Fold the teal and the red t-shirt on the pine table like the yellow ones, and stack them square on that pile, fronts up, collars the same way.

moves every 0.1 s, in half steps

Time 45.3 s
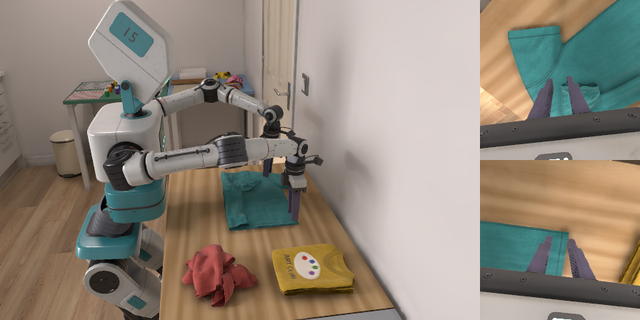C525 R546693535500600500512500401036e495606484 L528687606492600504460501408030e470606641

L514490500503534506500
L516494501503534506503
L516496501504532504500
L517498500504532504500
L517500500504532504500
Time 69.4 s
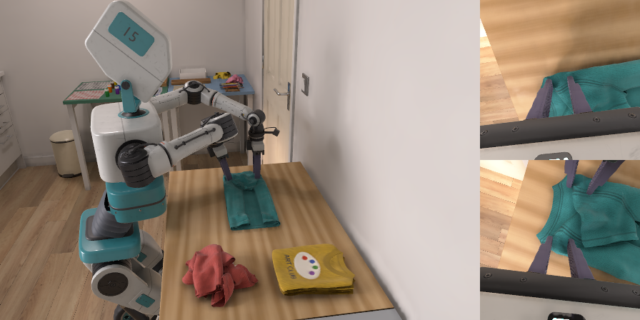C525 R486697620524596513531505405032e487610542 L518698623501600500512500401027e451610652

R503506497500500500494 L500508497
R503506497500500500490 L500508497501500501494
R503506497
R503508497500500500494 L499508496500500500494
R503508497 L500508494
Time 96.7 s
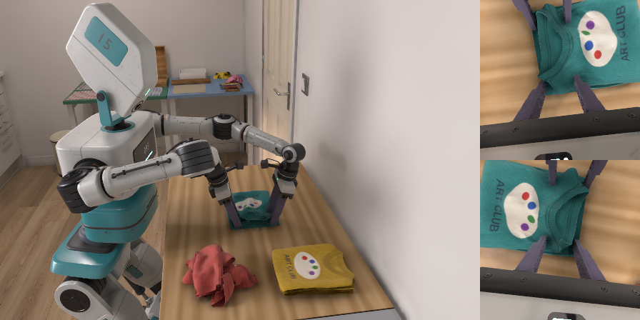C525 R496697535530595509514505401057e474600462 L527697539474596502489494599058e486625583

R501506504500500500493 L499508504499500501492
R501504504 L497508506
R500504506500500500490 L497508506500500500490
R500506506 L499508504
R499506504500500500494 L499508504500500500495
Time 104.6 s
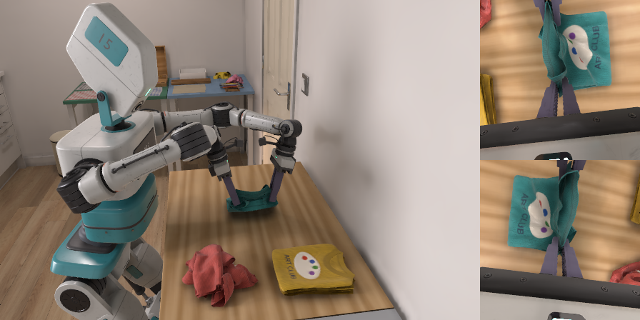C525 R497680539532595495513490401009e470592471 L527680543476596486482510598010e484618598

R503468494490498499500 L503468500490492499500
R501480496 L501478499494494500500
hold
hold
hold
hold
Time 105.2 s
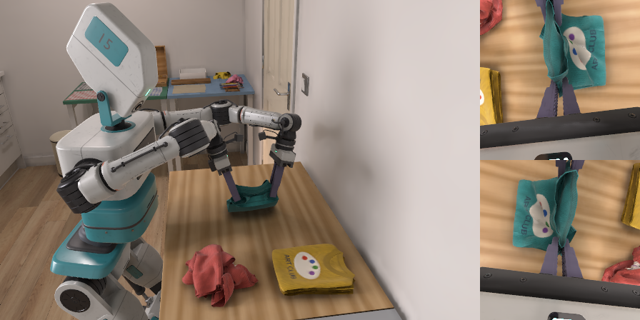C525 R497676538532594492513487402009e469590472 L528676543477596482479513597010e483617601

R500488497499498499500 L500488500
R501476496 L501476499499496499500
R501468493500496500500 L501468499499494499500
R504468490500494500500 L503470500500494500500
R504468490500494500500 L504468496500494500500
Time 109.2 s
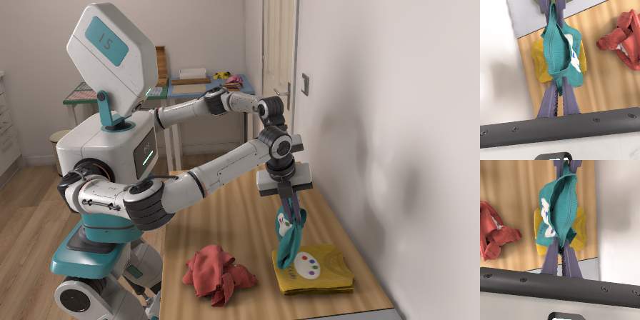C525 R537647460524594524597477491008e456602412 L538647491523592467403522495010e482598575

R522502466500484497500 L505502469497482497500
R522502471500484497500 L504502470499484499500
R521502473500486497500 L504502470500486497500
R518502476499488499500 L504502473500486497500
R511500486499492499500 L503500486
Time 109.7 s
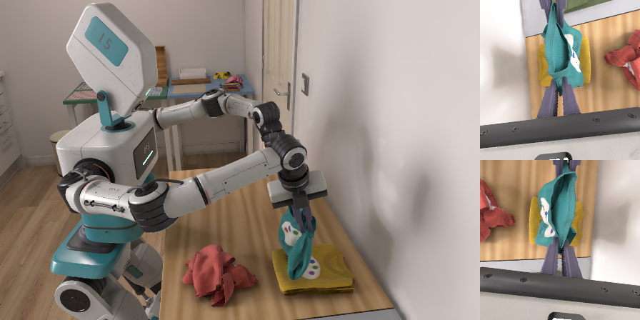C525 R543647452523593528597475504008e458604413 L539648483529591470405524481010e481597567

L501500496499496499500
hold
L499500501500500500500
hold
hold
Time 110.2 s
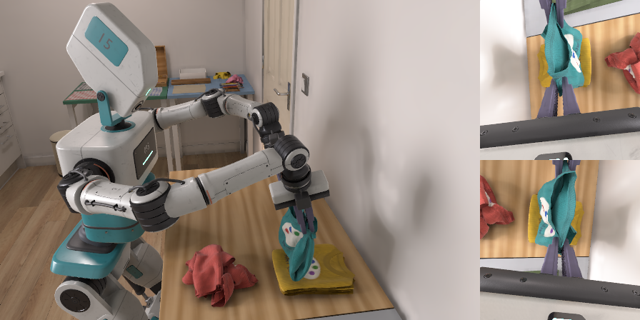C525 R543647452523593528597475506008e458604414 L539648482530590470405525479010e481597566

hold
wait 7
R493506499 L494506500
R486512497 L487510499499500501500
R483516497 L484514499
R484516499e487500485 L486514500497500500500
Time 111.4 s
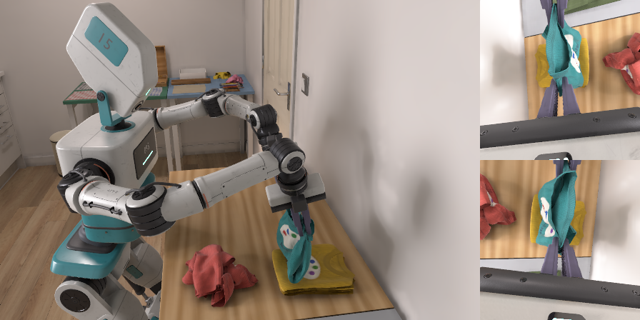C525 R541649451523593527597475506008e456605411 L537649482530590469405524479010e481597568

R487518499499500501500 L487516499
R487516499 L489516500
R490518499 L492518500499498501500
R494518497 L494516500
R497518500 L494516500
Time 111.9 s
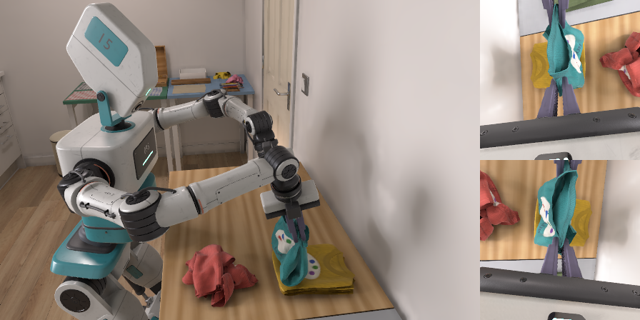C525 R538654451523594527597475506008e454606408 L534654482530590468405524478010e482599571

R499518499 L499516501499500499500
R506516500499500499500 L506516503
R511514503 L511516503
R517514503499500496500 L517514503500498497500
R521514501500502494500 L521514501500498494500
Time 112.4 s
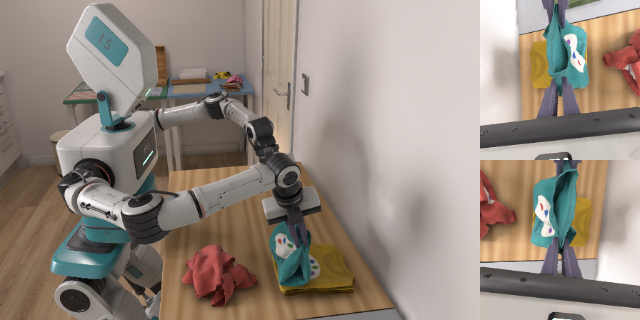C525 R540658451524593526596474506008e454608408 L536658482531589468406525478010e483601572

R523516502501502493500 L523514502501498493500
R524518504 L524518504503496494500
R526520505500500494500 L527520504501496496500
R527522504500500494500 L527522504500498494500
R528526502501502493500 L527526504500498494500
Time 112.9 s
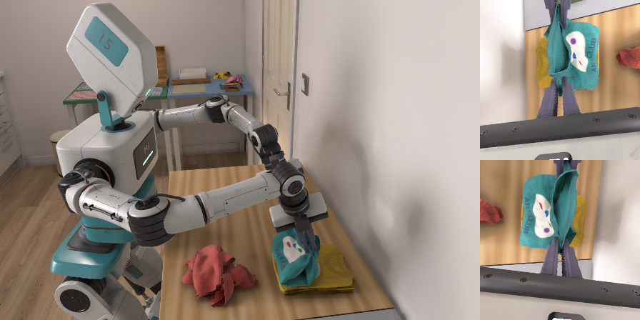C525 R547664452529592527595469504008e457611410 L543663483536588469407530476010e483604570

R528526502501502493500 L528528505500498494500
R527528504500502494500 L527528504500498494500
R527528504500502494500 L527528504500496494500
R524528504500502494500 L524526504501498496500
R523526502500500494500 L521526504501498496500
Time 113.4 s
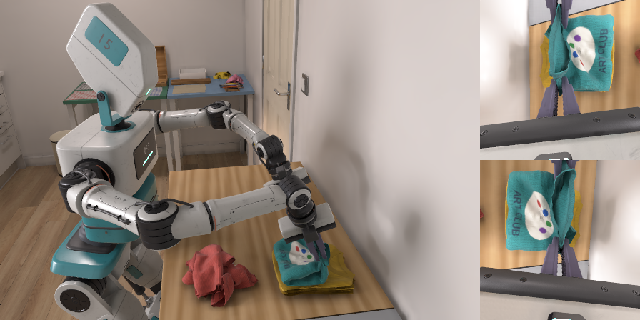C525 R554671453534590527593464502008e460615413 L550671484541586470409534475010e484609568

R520526503500500494500 L518526504500498494500
R516526501500502494500 L517526503500498494500
R516524501501502496500 L516524501501498496500
R514522503501500496500 L513522501501498496500
R513522501501500496500 L511522503501498496500
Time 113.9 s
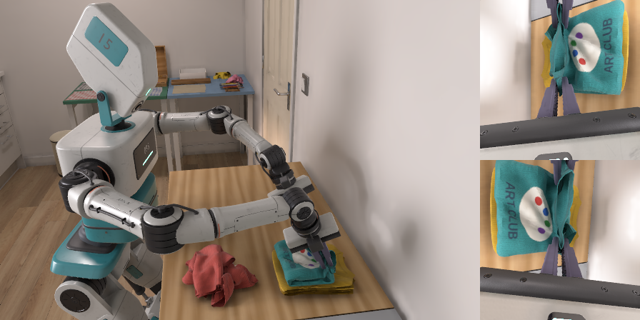C525 R559678454538588527592460502008e461619414 L555678485545585472411538474010e484612567

R510520501500502494500 L511520503500498497500
R510520501 L510518501500498497500
R508516500 L507518501500498497500
R504510501 L504512501
hold
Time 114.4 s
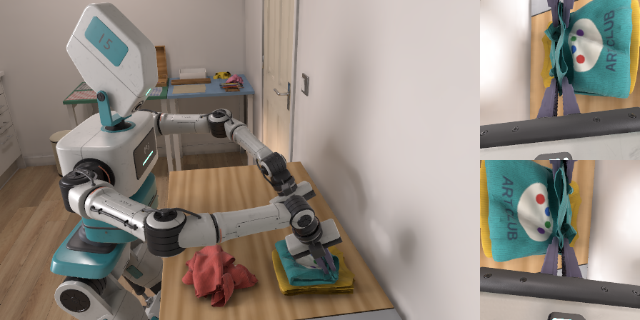C525 R561682454540588527591458501008e462621415 L557682485547584472413540473010e484615566

hold
R501502499
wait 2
R503506500500500497500 L503506500
R506512500 L506512500
R506516500 L507516498
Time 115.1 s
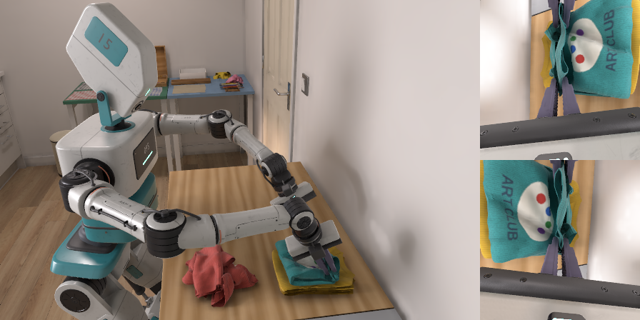C525 R562683454541587527590457501008e462622415 L558683485547584472413540473010e484616565

R507514501 L507516498500500497500
R507514498 L506514500
R506512500 L507512501
R507512501 L510512501
R508512500 L511512503501498501508
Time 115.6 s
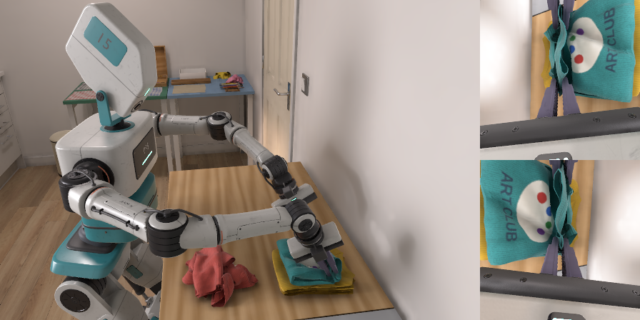C525 R563685454542587527590457501008e463623417 L559684485548583472413541473010e484617564

R511510500500500500500 L511512503
R511510500500500500510 L511512503501500499510
R511508500 L513510504501500499507
R510508501500502500522 L510512501500500500511
R511506500 L511510503
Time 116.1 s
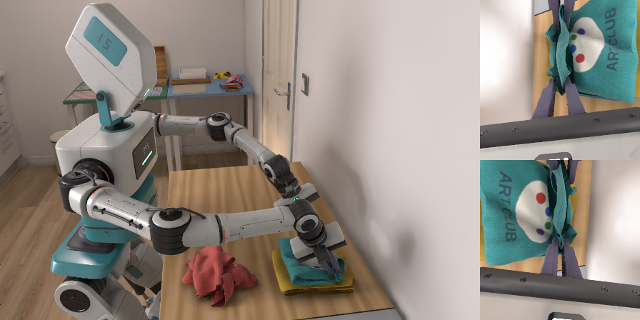C525 R565685454542587527590457500008e464623419 L561684485548583472413541472020e484618563

R513502501500500497537 L513508504501500499525
R509504503 L514504503
R504508501 L513502501501498499500
L510502501501498499500
hold
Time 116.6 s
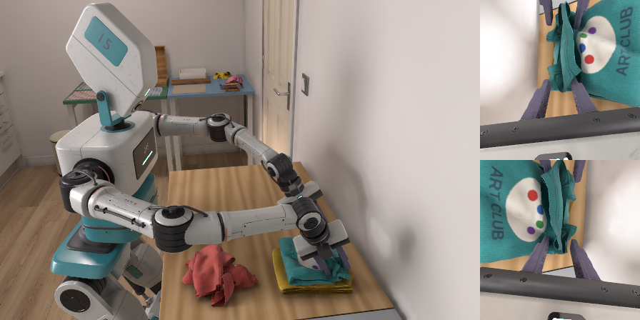C525 R567683455543586527590455500045e465623420 L564683486550582472414543472043e484618562

hold
hold
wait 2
R501502501 L494504497
R500496503 L493498496
R500492503 L494494494
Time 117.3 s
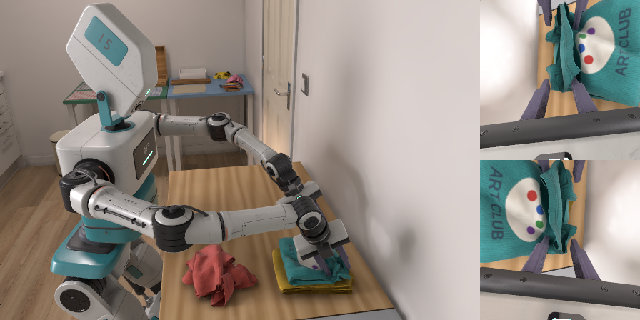C525 R567682455543586527590456500045e465622420 L563682486550582473414543472044e484617563

R500490503500500497500 L496492496500500500500
R501490501 L499494499500500497500
R504494501500502497500 L504496501
R510496501499502496500 L510496501496498496500
R514498503498502493500 L516496501493498493500
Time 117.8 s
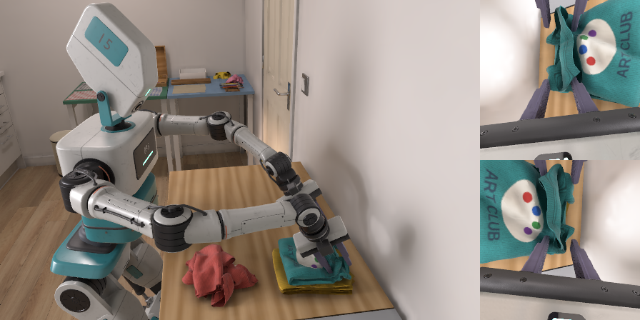C525 R568681455545585526589453500045e465621420 L564681485551581472415544471045e484616563

R521498504497502492500 L521498504493496490500
R524500504497502492500 L524500504493496490500
R524500504498502490500 L524500504494496492500
R523502502500502489500 L524500504497496492500
R521500501501502490500 L521500501497496492500
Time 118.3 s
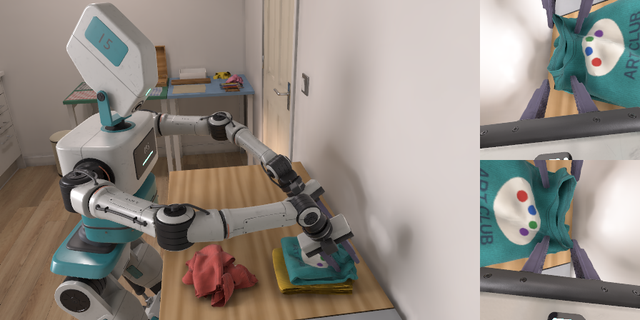C525 R574680456553582524584446499045e466622421 L570680486559575470420549465045e484617565

R520500503500502492500 L518500501500496492500
R518498504500502492500 L517498503501496493500
R517498503501502493500 L517498503501496493500
R518498501501502493500 L517498503501496493500
R517498503501500493500 L517498503501496493500
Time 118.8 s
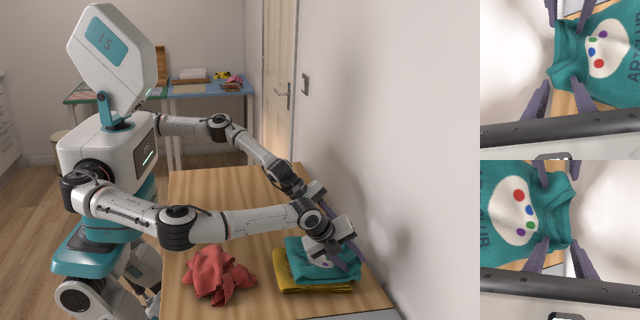C525 R579680456559577523580440497045e466624423 L574680487565571472425554463045e484618562

R516498504501500490500 L517498503500496492500
R516498501501502490500 L516498501501498493500
R510498501 L510498501501498496500
hold
hold
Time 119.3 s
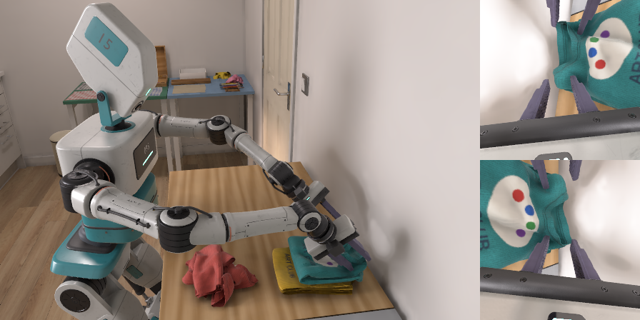C525 R582679457563574524577436496045e467625423 L578679487569568474428558461045e483619561

hold
hold
R497484497500500503500 L499484499499500501500
R494470497 L494468500499502501500e503476508
R490464499499498504500 L492462500499504504500e502470510
R484468499499498507500 L489468500499504507500
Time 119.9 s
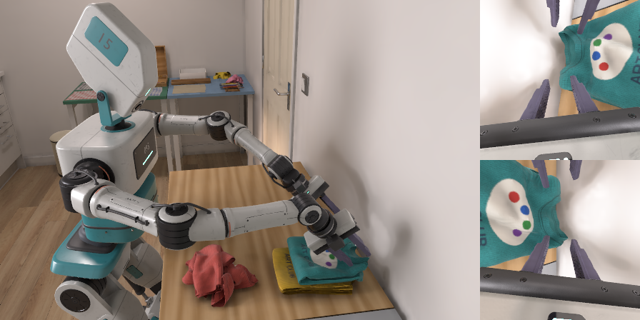C525 R581674456561575524578438497045e466622423 L576674487567569473427557462045e483615562

R483472497500498508500 L487474499499502507500
R482478496500498508500 L483478500499502507500
R480484495499498510500 L479482496500504508500
R476488496500498511497 L476488496502506510497
R469492495500498514500 L472492495502506513500
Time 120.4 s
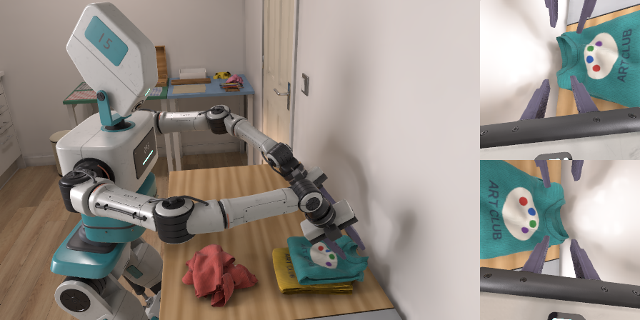C525 R575668456554580525583445498045e466617422 L571668486561573470422551465045e484611565

R465492494499496516500 L465492494502508516500
R459492494500496517500 L457494492503508517500
R457494492500496520492 L456494494505508518494
R457496492500496520500 L457496492506508520500
R460498495500496517500 L460498492506506517497
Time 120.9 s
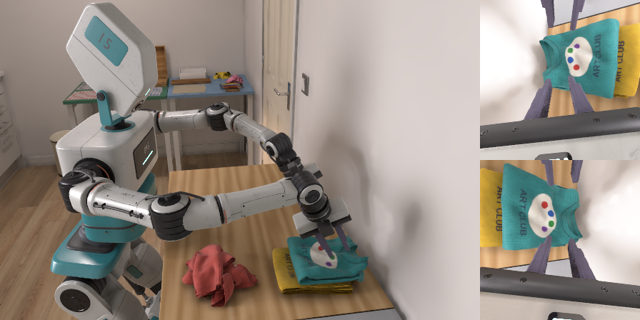C525 R564666454540588526591459501035e465614420 L561666485546583469412539472036e483609565

R462502494500496517500 L463500492504506515500
R466502495500496517495 L466502495504506515500
R469506495499496516500 L469508495504506515500
R470510496500496514497 L469512495504506515495
R470516493500496514500 L469516495504504515500
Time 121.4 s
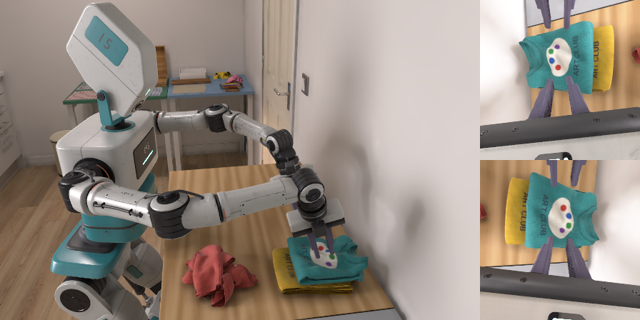C525 R555668453525593528596472505027e465613420 L551668483532590471406527479028e482609561

R470520493497496514500 L472518495503504514497
R473522496497496514500 L473522493504504513500
R476520496499496513500 L476522496504504513500
R486514497 L484514496
R494506497500500503497
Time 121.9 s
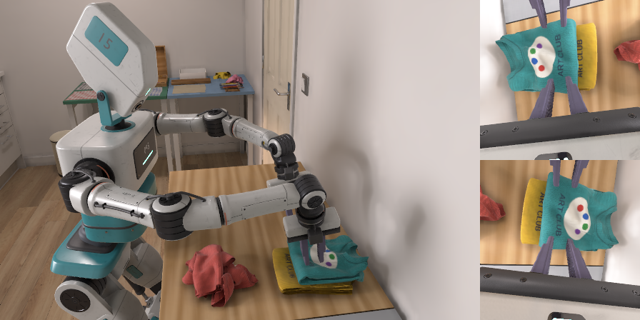C525 R549672451514595528598483508027e465615421 L545673482521594473403517483025e482611557

hold
hold
hold
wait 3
R501502501 L500502500
hold
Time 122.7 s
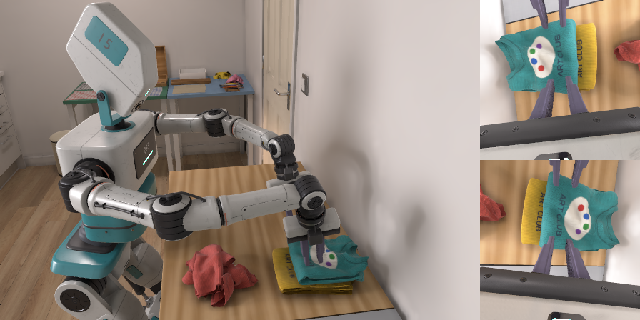C525 R549673451514595528598483508024e465615421 L545673482521594473403517483025e482611557

L500504500
R500502500
L501502499
L501502499
hold
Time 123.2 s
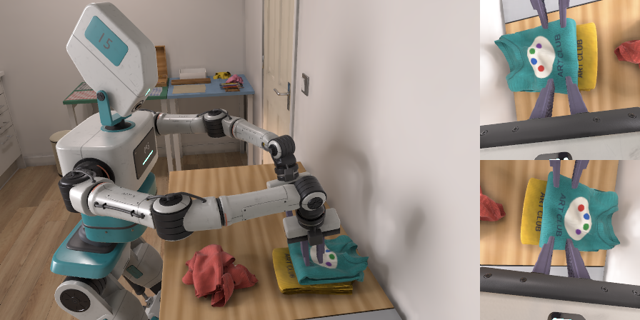C525 R549673451514595528598483508024e465615421 L545673482521594473403517483025e481612557

L500502500
hold
hold
hold
R497512500 L497510503500500503497
R496524499499500501496 L496522504500500503496
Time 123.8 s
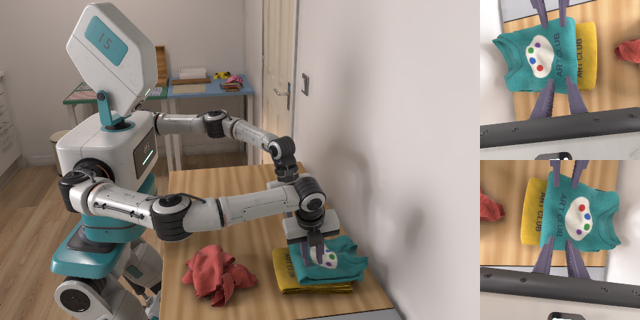C525 R548675451514595527598483508024e465615421 L544675482520594473403516483025e482612557

R494530497500498503500 L494526503500500503500
R496528499500498503494 L494526503500500503500
R496528499 L493526504500502503497
R496526499499500501500 L493526504500502503495
R494528497 L496526504
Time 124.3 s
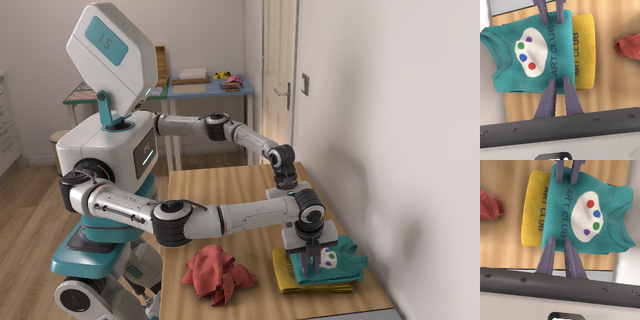C525 R547682451512596527599485509018e465619420 L543682483518595473402514484016e482616559

R494526497500500503497 L497524503500500503500
R496516499 L497516503
hold
hold
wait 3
R503502500 L500502500
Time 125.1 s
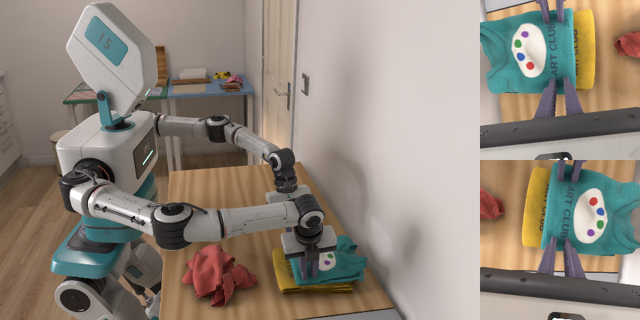C525 R546685451511596527599487509015e465620420 L542685484517595473402513484016e483617559

hold
R500502500
hold
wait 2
R501502501
L501502499
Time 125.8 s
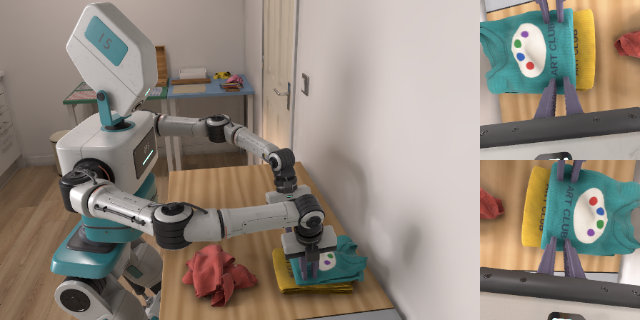C525 R547685451511596527599487509015e465620420 L542685484517595473402513484016e483617559

R500502500
L500502500
hold
L500502500
R499502499 L499502499
R496502499 L496502499
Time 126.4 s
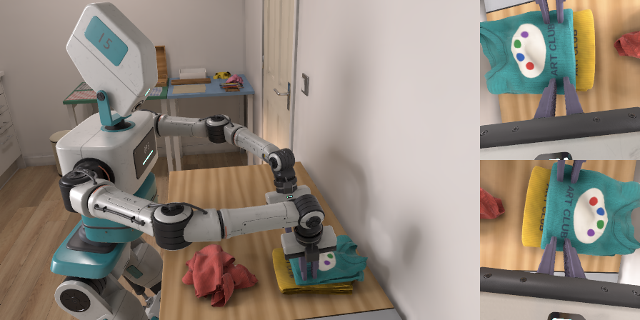C525 R546685451511596527599486509015e465620420 L542685483517595473402513484016e483618559

R493502499 L491502497
R489502497 L489502497
R487500496 L489502497
R489500497 L489502497
R490500496 L487502496
